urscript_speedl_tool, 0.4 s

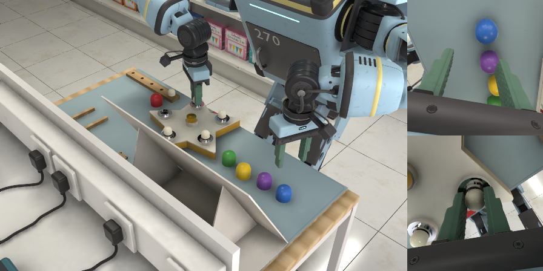R -28 743 1105, 1 100 -1, -31 1 95, 22. L 195 691 775, 0 100 0, -93 -1 -38, 51. Base. Camera 809, -1 62 78, 100 1 0

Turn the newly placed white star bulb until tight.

speedl(in_tool([0.000, 0.000, 0.001, -0.01, 0.00, 1.68]), a=5) # right
rq_move(213) # right
speedl(in_tool([0.000, 0.000, 0.000, 0.00, 0.00, 0.00]), a=5) # left
rq_move(136) # left
set_base([0.000, 0.000, 0.000])
